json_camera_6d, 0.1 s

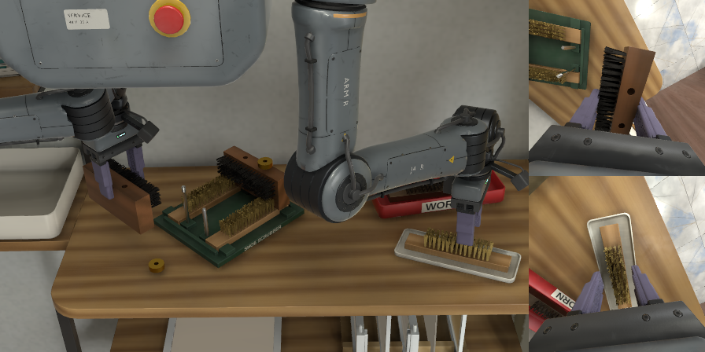R 367 94 1444, 9 83 55, -41 53 -74, 48. L -250 11 1413, 5 82 57, -72 42 -54, 55. Base. Camera 985, -5 -82 -57
{"right": {"position": [0.367, 0.094, 1.444], "rotation": [0.907, 0.158, -0.391, -0.412, 0.531, -0.741], "gripper": 0.048}, "left": {"position": [-0.250, 0.011, 1.413], "rotation": [0.687, 0.385, -0.616, -0.725, 0.422, -0.544], "gripper": 0.055}, "base": [0.000, 0.000, 0.000]}

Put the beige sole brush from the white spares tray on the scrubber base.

{"right": {"position": [0.363, 0.115, 1.461], "rotation": [0.906, 0.192, -0.378, -0.420, 0.530, -0.737], "gripper": 0.048}, "left": {"position": [-0.249, 0.010, 1.412], "rotation": [0.688, 0.384, -0.616, -0.724, 0.423, -0.544], "gripper": 0.046}, "base": [0.000, 0.000, 0.000]}
